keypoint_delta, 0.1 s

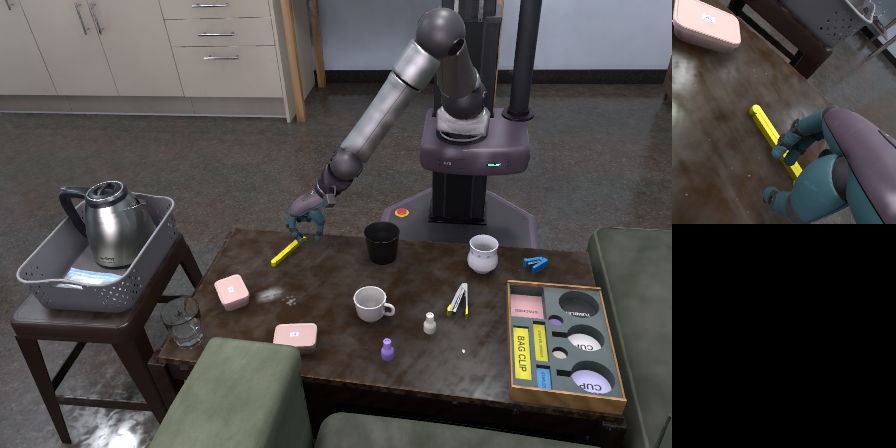R -145 848 1115, 0 100 0, -99 0 15, 29, tips 15 25 124, 24 69 126, 6 69 125, -10 41 66, -21 39 60. Base. Camera 908, -5 59 81, 100 9 0

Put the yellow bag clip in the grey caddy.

R488477503498501495500501504t500500500i500500500m500500500r500500500l500500500 B500500500
